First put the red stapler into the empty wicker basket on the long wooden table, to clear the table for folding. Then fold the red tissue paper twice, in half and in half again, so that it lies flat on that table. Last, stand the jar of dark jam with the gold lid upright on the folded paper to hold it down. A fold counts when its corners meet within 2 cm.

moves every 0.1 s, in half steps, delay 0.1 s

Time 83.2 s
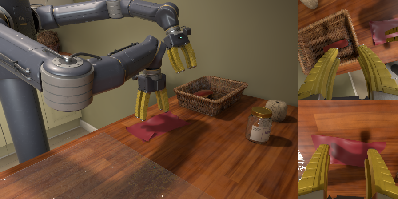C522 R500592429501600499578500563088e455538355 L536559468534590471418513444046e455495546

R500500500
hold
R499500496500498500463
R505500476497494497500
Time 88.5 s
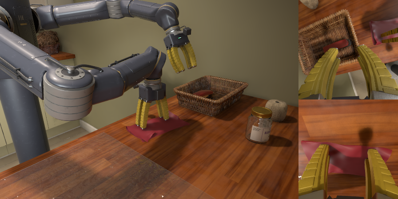C522 R500601429500600500578500562089e454544357 L536559468534590471418513444046e455495546

R498504509500520500500
R497502513500528500500
R495504515500534500500
R495504515500538500500
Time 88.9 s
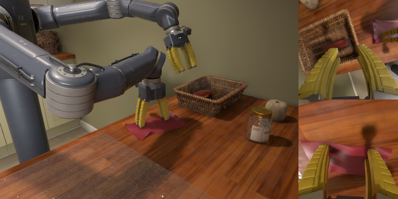C522 R499601432500600500587500549089e454543357 L536559468534590471418513444046e455495546

R497504515500538500500
R497504515500538500500
R497504513500538500500e504502509
R497504513500538500500
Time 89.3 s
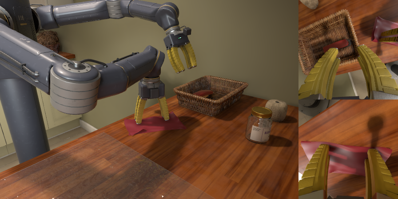C522 R499601435500600500598500522089e456542359 L536559468534590471418513444046e455495546

R499504513500538500500
R499504513500538500500
R498504511500538500500
R498504511500538500500
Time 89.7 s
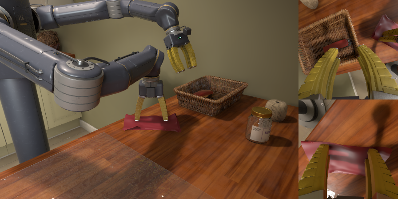C522 R499601437500600500600500494089e458541361 L536559468534590471418513444046e455495546

R498504511500538500500
R498504511500538500500
R500504508500538500500
R499504506500538500500
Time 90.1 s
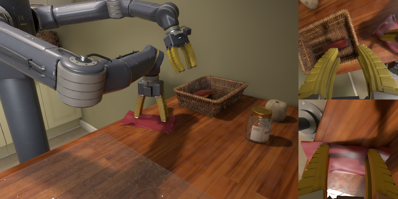C522 R498601440500600500594500467089e459539363 L536559468534590471418513444046e455495546

R498504507500538500500
R498504507500536500500
R498504507500532500500
R499504504500524500500
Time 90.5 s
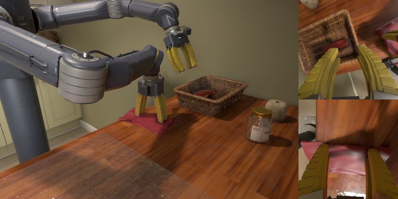C522 R498601441500600500582500442089e460538364 L536559468534590471418513444046e455495546

R499504502500514500500
hold
hold
R500488500500502500500
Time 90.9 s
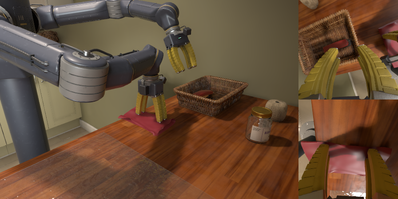C522 R498601442500600500577500436089e460537364 L536559468534590471418513444046e455495546

R496472501498502500494
R479462505494502493496e506476501
R462462511488502486485e509472504
R450474514484502483500e514472515
